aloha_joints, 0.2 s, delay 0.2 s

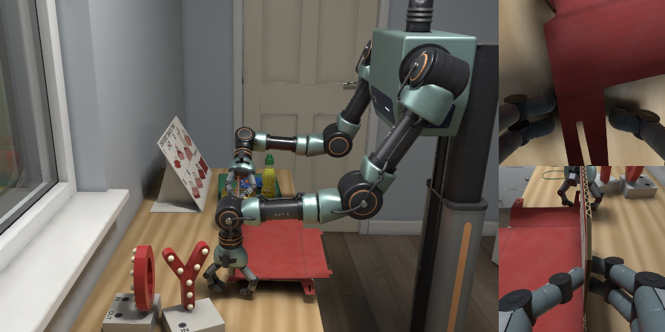R joints 16 10 78 65 -91 1, 514 -114 896, 5 83 -56, 100 -3 4, 0, tips 0 -4 141, 12 10 144, -12 10 145. L joints 22 -3 63 1 -86 -18, 527 204 756, -1 -5 -100, -95 32 0, 46, tips 0 32 129, 12 -31 130, -12 -31 131. Torso joints 783. Base. Camera 478 1304 1485, 0 -95 -32, -100 -1 1
[0.382, -0.044, 1.107, 0.009, -1.501, -0.312, 0.37, 0.000, 0.032, 0.129, 0.012, -0.031, 0.130, -0.012, -0.031, 0.131, 0.279, 0.168, 1.357, 1.135, -1.589, 0.017, 0.00, 0.000, -0.004, 0.141, 0.012, 0.010, 0.144, -0.012, 0.010, 0.145, 0.783, 0.000, 0.000, 0.000]

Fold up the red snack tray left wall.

[0.316, -0.034, 1.214, 0.064, -1.560, -0.319, 0.30, 0.000, 0.029, 0.129, 0.012, -0.028, 0.130, -0.012, -0.028, 0.130, 0.281, 0.161, 1.332, 1.118, -1.586, 0.008, 0.00, 0.000, 0.011, 0.132, 0.012, -0.007, 0.137, -0.012, -0.004, 0.138, 0.782, 0.000, 0.000, 0.000]
